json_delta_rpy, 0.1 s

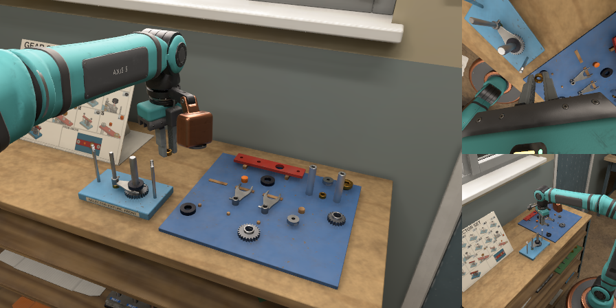R 559 -128 152, -1 -1 -100, 74 -67 0, 17. Base. Camera -205 -327 619, 85 6 -52, 9 -100 3

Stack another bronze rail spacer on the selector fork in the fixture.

{"arm": {"position": {"x": 3.3, "y": 26.2, "z": 3.3}, "rotation": {"roll": 0.0, "pitch": 0.0, "yaw": -0.7}, "grip": 0.08}}
